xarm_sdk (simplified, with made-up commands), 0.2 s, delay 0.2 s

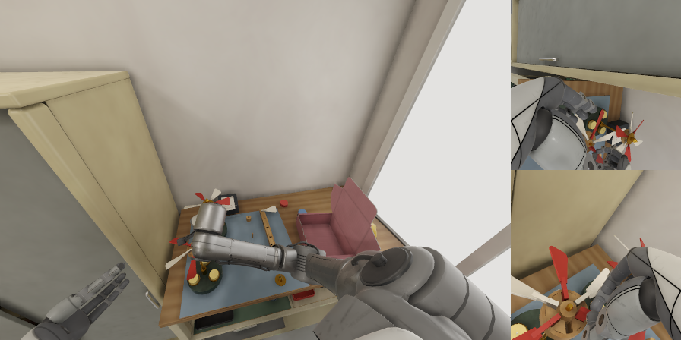R 563 -90 1048, -2 6 -100, 100 1 -2, 0, tips 18 43 123, 19 59 124, 7 49 67, -11 47 60. L 466 115 1212, 54 -84 -1, -45 -30 84, 104, tips 9 10 133, 25 -112 135, 6 -113 135, -11 -113 131. Base. Camera 129 -48 1626, 69 -45 -56, -55 -84 0
right.set_servo_cartesian([562.7, -89.6, 1047.9, -178.8, -3.2, 90.6])
right.set_gripper_position(0)
right.move_thumb(18.4, 43.0, 122.8)
right.move_index(19.3, 58.6, 124.3)
right.move_middle(7.2, 48.9, 67.4)
right.move_ring(-10.8, 46.5, 60.2)
left.set_servo_cartesian([465.5, 114.6, 1212.2, 90.8, -33.0, 32.0])
left.set_gripper_position(850)
left.move_thumb(8.8, 9.9, 133.1)
left.move_index(24.9, -112.5, 134.8)
left.move_middle(6.5, -112.5, 135.3)
left.move_ring(-11.4, -113.3, 131.3)
base.move(0.0, 0.0, 0.0)

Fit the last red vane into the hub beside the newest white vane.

right.set_servo_cartesian([562.6, -90.7, 1041.2, -178.8, -3.2, 90.6])
right.move_thumb(18.4, 52.0, 118.8)
right.move_index(20.8, 51.3, 120.1)
right.move_middle(7.2, 48.9, 67.3)
right.move_ring(-10.8, 46.6, 60.2)
left.set_servo_cartesian([465.5, 114.5, 1212.3, 90.9, -33.0, 32.0])
base.move(0.0, -0.1, 0.0)
